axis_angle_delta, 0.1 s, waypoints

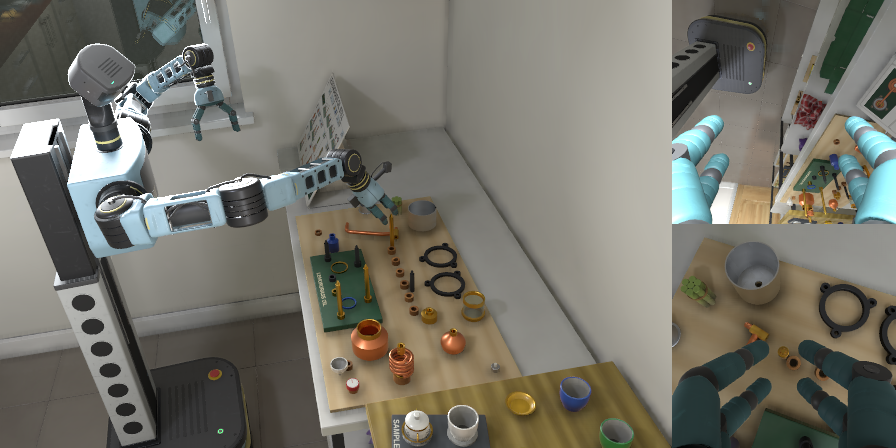R 702 -107 137, 48 13 -86, 27 -96 0, 23, tips 18 -20 131, 19 20 131, -19 19 131, -19 -19 131. L 307 300 258, 5 -34 -94, 99 16 0, 99, tips 19 58 131, 19 -57 131, -19 -57 131, -19 57 131. Base. Camera 329 -1493 1110, 14 81 -57, 97 -22 -8

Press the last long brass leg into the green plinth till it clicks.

right position: 0.0 0.0 -2.0; rotation: -0.55 -0.81 -0.21 0.1; gripper: 2.3; thumb: 0.0 -0.1 -0.1; index: 0.0 0.1 0.0; middle: 0.0 -0.1 0.0; ring: 0.0 0.0 0.0
left position: 0.0 0.0 0.0; rotation: 0.33 -0.06 -0.94 0.5; gripper: 9.9; thumb: 0.0 0.0 0.0; index: 0.0 0.0 0.0; middle: 0.0 0.0 0.0; ring: 0.0 0.0 0.0
